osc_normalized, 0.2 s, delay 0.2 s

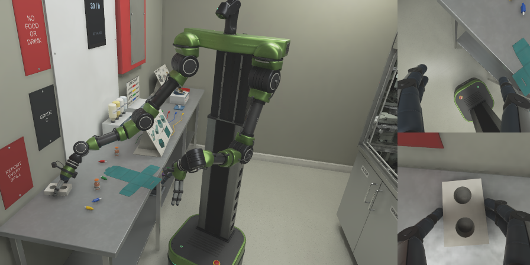R 670 -588 872, 23 -43 -87, -87 -49 1, 75, tips 0 -45 145, 12 45 147, -12 48 146. L 527 -15 996, 23 -26 -94, -56 -83 9, 126, tips 0 75 145, 12 -74 147, -12 -74 147. Base. Camera 1428 548 1780, -82 -40 -41, -47 88 7

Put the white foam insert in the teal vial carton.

[0.000, 0.000, 0.000, 0.000, 0.000, 0.000, 0.15, 0.000, 0.055, -0.006, 0.000, -0.036, -0.003, 0.000, -0.019, 0.000, 0.000, 0.000, 0.000, 0.000, 0.000, 0.000, -1.00, 0.000, 0.000, 0.000, 0.000, 0.000, 0.000, 0.000, 0.000, 0.000, 0.000, 0.000, 0.000]
